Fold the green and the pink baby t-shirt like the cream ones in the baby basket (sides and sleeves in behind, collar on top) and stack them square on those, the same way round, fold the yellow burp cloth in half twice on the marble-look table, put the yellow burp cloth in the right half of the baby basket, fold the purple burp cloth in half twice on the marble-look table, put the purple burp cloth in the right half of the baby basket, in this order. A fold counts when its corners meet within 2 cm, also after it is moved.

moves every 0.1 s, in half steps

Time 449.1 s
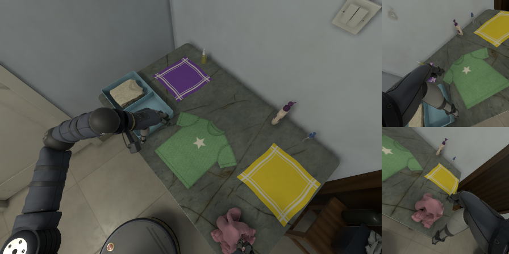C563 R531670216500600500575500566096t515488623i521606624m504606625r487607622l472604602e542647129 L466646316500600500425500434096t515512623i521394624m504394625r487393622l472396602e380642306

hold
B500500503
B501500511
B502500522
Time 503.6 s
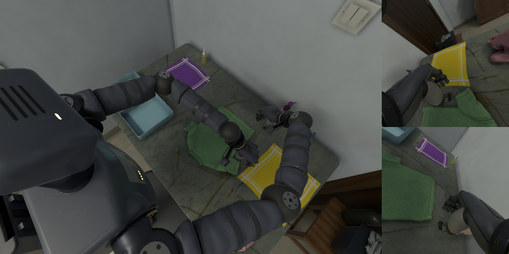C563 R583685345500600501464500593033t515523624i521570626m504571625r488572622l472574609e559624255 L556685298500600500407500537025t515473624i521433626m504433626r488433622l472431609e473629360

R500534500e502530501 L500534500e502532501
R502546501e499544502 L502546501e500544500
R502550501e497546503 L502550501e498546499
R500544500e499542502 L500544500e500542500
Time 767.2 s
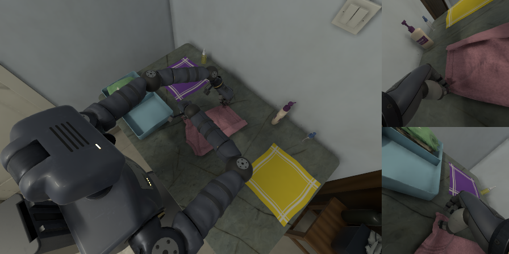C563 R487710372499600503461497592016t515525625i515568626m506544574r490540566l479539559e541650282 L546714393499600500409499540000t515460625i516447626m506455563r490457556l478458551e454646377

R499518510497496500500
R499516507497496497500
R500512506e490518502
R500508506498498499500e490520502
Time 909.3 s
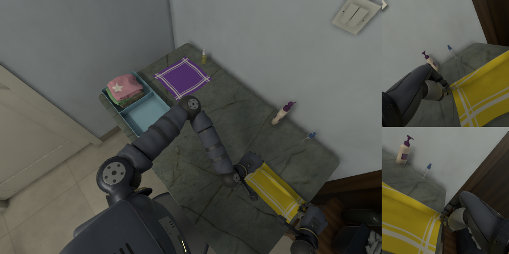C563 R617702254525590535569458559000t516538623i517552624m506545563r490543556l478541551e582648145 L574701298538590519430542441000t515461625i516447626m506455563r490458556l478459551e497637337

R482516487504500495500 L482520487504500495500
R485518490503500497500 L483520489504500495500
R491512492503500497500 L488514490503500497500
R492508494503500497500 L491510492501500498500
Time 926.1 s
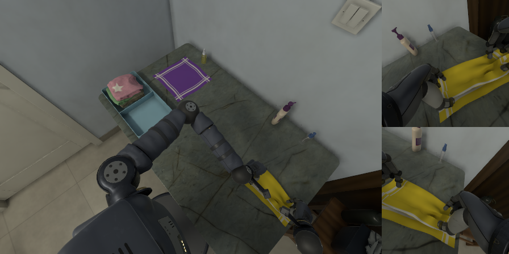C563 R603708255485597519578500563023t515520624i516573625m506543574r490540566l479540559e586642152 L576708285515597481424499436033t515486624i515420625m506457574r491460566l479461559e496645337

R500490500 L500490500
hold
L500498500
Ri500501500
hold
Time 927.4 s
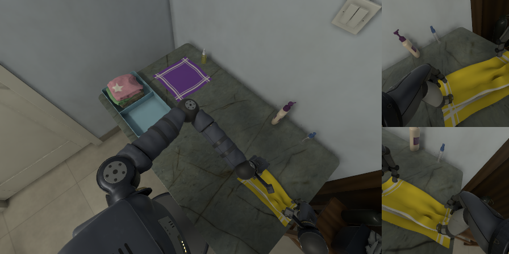C563 R606707254486597518578500563031t515515624i515578625m506543574r490540566l479539560e586641151 L579707290514597483424500435019t515477624i515430625m506457575r490460566l478461560e496642337

R510504495497500497500 L507504516t500499500i500501500r501500500l501500500
R510506495 L507506514t500496500i500503500l500500499
R508508496 L507510514502500501500t500500501i500499501m500500501l500501500
R507514498 L505514512t500496499i500504499m500499500r500500499l500500499
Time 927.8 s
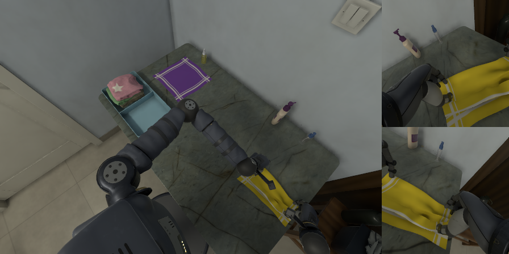C563 R608709253487598516578500563031t515515624i515578625m506543574r490540566l479539560e586641151 L581709294514598484425500434014t515474624i516432625m506457574r491460566l479461559e495643337

R504514498 L502516507t500502500i500499500m500500501r499500500l500500501
R503512500 L502512504
R503508500 L502506504
hold
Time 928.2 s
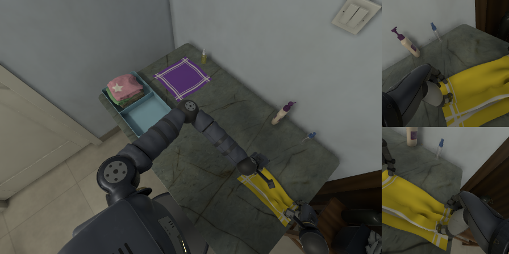C563 R609711253487598516578500563031t515515624i515578625m506543574r490540566l479539560e586642152 L581711295513598484425500434016t515475624i516432625m506457575r490460566l478461560e495644337

hold
L500500500
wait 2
L498502499
R498502499 L498504499
R498506499 L500504500
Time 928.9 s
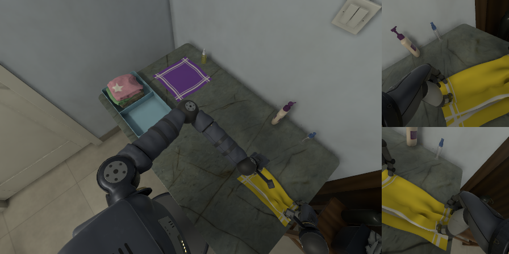C563 R609712252487598516578500563031t515515624i515578625m506543574r490540566l479539560e586643152 L581712295514598484425500434016t515475624i516432625m506457575r490460566l478461560e495645337

R500508500 L500506500
R499506502 L500508500
R499506502 L500508500
R500506500 L498508499
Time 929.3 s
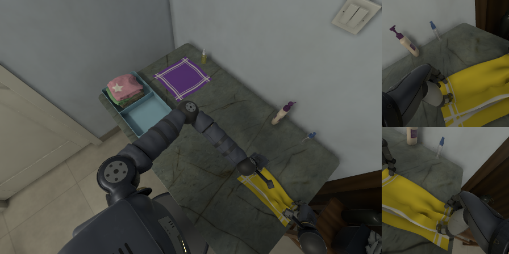C563 R609713252487598516578500563031t515515624i515578625m506543574r490540566l479539560e586643152 L581713295514598484425500434016t515475624i516432625m506457575r490460566l478461560e495646337

R500506500 L498506499
L500504500
R500502500
hold
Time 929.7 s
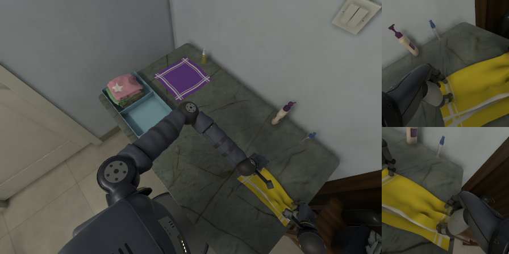C563 R609714252487598516578500563031t515515624i515578625m506543574r490540566l479539560e586644152 L581715295514598484425500434016t515475624i516432625m506457575r490460566l478461560e495646337

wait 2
L500502500
R499502502
L500502500
R500502500 L500504500i499499500
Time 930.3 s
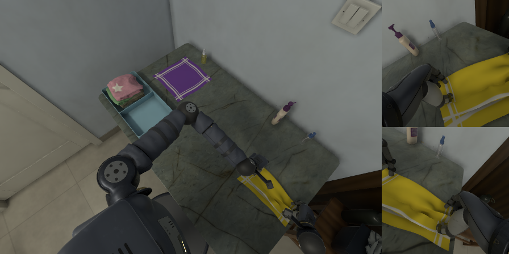C563 R609715253487598516578500563031t515515624i515578625m506543574r490540566l479539560e586644152 L581715295514598484425500434016t515475624i516432625m506457575r490460566l478461560e495646336

R500502500
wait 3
Rt500492500i500508500 L498504499t500510500i500490500
R503502503t500483500i500514500 L497502497t500520500i500479500
R505502504t500481500 L495502496t500523500i500477500
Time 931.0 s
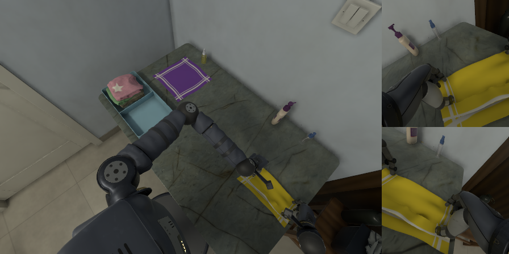C563 R609715253487598516578500563046t515505624i515588625m506543574r490540566l479539560e586644153 L581715295514598484425500434034t515487624i515418625m506457575r490460566l478461560e495647336

R505502504t499485499 L495504496t500520499i500483499
R505502504t499491499 L494502495t500512499i500499500
R505502504 L494502495t499506499i500505500
R505502504t500504501i500496501 L495502496t499501500i500506501
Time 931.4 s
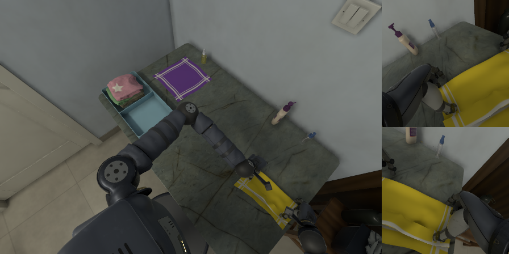C563 R610715254487598516578500563060t515493624i515592625m506543574r490540566l479539560e586644154 L580715294514598484425500434052t515502623i515412625m506457575r490460566l478461560e495647337

R505502504t500513502i501490501m500500498r500500498l500501498 L495502496t499498500
R506502505t500521502i501484500m500500497r500500497l501500497 L495504496t499496500i500502500
R506502505t500521501i501484499m500500497l501500497 L495506496t499495501
R505502504m500500497r500500497l501501497 L495508496t499494501i500502500
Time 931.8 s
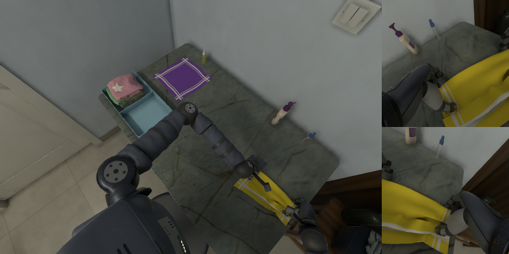C563 R611715255487598516578500563033t516511626i516574625m506543571r490540563l479539557e587644155 L579715293514598484425500434047t515498624i515415625m506457575r490460566l478461560e495647337

R503504503t499511499i500494499m500500497r500500497l501500498 L497508495t499494501
Rm500500497r500500497l500500498 L495508496501500498500t499494500i499500500
Rt500505499i500497500m500500497r500500497l500500498 L497506497t500495500i500499500
Rt500504499m500500497 Lt500495500
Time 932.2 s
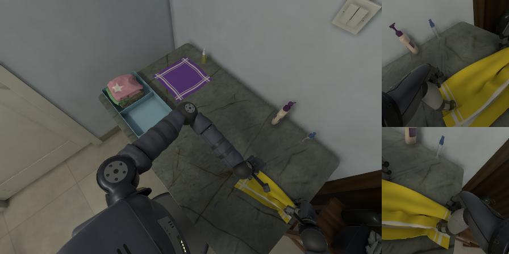C563 R611715255487598516578500563023t516519625i516570625m506544567r490540560l479540554e587644155 L578715292514598484425500434042t515493624i515415625m506457575r490460566l478461560e495647337

Rt499503499m500501499r499501499l500501499
Ri499499500m500500501r499501501l500500501
Rm500500503r500501502l500500502 Lt500496500
Rr500500503l500499503
Rm500500503 Lt500496500
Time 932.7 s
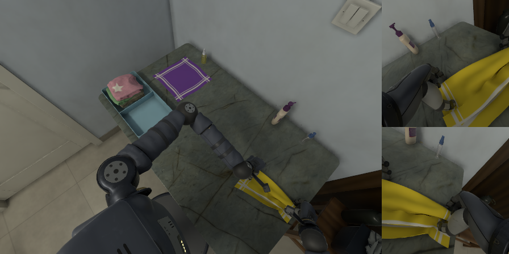C563 R611715255487598516578500563021t516521624i515569625m507544569r490541562l478540556e587644155 L578715292514598484425500434041t515492624i515414626m506457575r490460566l478461560e495647337

R503500500r500500502l501500502 L502504501
R503496500t499500500m500500502 L502500501
R502488501m500500502r500500501 L502492501
R499480502r500500501l500500501 L500484500
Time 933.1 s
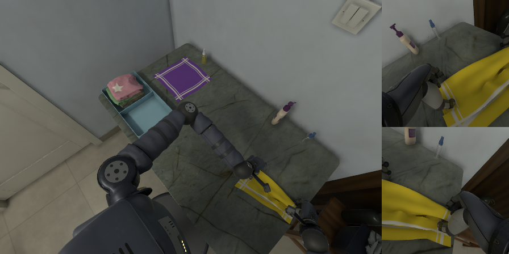C563 R611713255487598516578500563021t515521624i515569625m507543572r490541563l479540557e587644155 L578714292514598484425500434039t515489624i515414626m506457575r490460566l478461560e495647337

R499476502 L500476500t500501501
R500474500500498500500t500494500i500510500m500500502r500500502l500500502 L500474500t500502500
R498476499498494499500t500486500i500518500 L498476499502504501500t500502500
R498478496497488497500t500482500i500521500 L496478499503510503500
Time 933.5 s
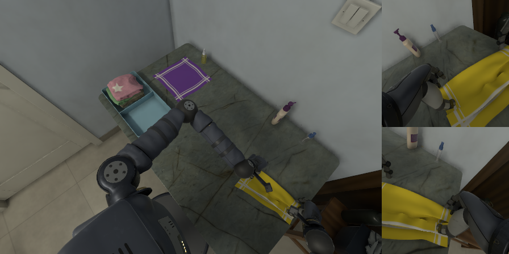C563 R611708255487598515576500566036t515512624i515582625m507543574r490541565l479540559e587642154 L578709292513598485423501436040t515491624i515414626m506457575r490460566l478461560e494645338

R498480493497484497500l500499501 L491480498503514503500t500501500
R498482487497482497500t500493500 L485482496503516503500
R497484485497482497500 L480484493503516503500e487480512
R495486481497482497500 L474484491503516503500e488478511
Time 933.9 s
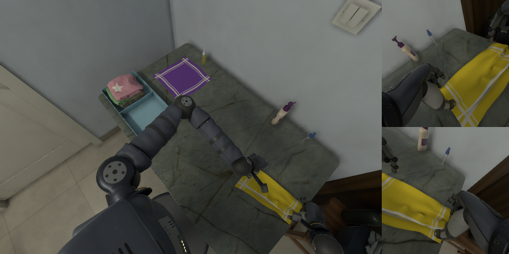C563 R611704252488599511566500575051t515502624i515592625m507543574r490541566l478539560e586639151 L574705291510599486416501446041t515492624i515414626m506457575r490460566l478461560e492641340

R495488478497482497500 L472486492503516503500
R495488478497484497500 L472490492503514503500
R495492481498488499500 L475494495503510503500
R496496486498490499500 L481496495502508501500
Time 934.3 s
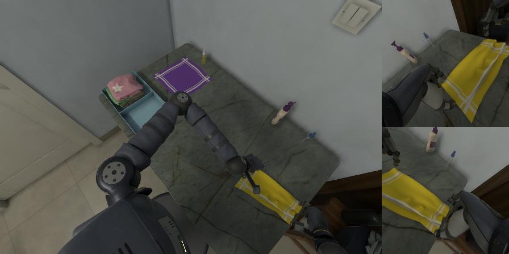C563 R610702247488599508557500582051t515502624i515592625m507543574r490541566l478539560e585637147 L568703290507599488411501454041t515492624i515414626m506457575r490460566l478461560e489638342

R499498492 L488498495502506501500
hold
R500500500500500500500
hold
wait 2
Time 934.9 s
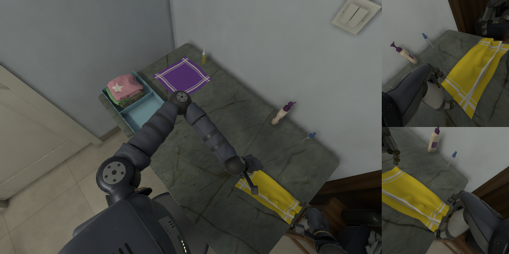C563 R610702246489599507556500583051t515502624i515592625m507543574r490541566l478539560e584636146 L567703289506599488410500456041t515492624i515414626m506457575r490460566l478461560e488638343

R498500499500496500500t500505500i500496500 L498500499500502500500t500497500i500503500
R497500497498492499500t500514500i500487500 L497500495500506500500t500489500i500511500
R497500497500486497500t500514500i500487500 L494500492502510501500t500488500i500512500
R495500496500482497500t500512500i500488500 L492500488503514500500t500490500i500512500
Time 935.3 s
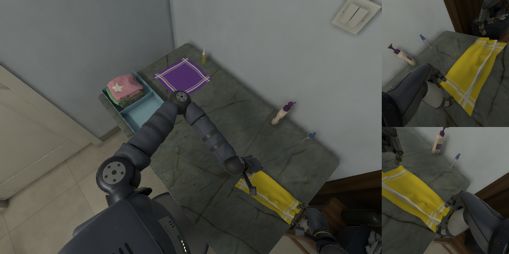C563 R609702246489599506549500587032t515514624i515580625m507543574r490541566l478539560e584636146 L566703288505599489408500461026t515482624i515425626m506457575r490460566l478461560e488637343

R494500495500480497500t500510500i500488500e500494500 L490500487504516501500t500491500i500512500
R494502495498476496500t500509500i500488500e500492497 L492502485504518501500t500491500i500506500
R494504495498474496500t500508500i500490500 L492502485503520500500t500496500i500506500
R493504496500476497500t500507500i500495500 L490502487503520503500t500497499i500506499m500499499l501500499
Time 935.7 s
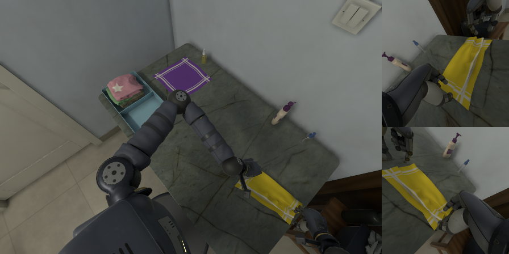C563 R608703245491600503532500595015t515525624i515566625m507543574r490541566l478539560e584636145 L564703285503600491403501474013t515474624i515434626m506457575r490460566l478461560e487637343

R493502496500476497500t500502500i500497500 L492502485503520503500t500498500i500502500m500499500l501500500e504486498
R494504495498474496500t500503500 L490504484504518501500t500495499i500505499m500500499l500500499
R494506495498474496500t500501500i500497500 L490504484504518501500t501490498i502509497m500500497r500500497l500500498
R494506495498476496500t500507499i501491498m500500499r500500499l501501498 L490504487503520500500t500499500i500499500m500500501r501500500l501500500
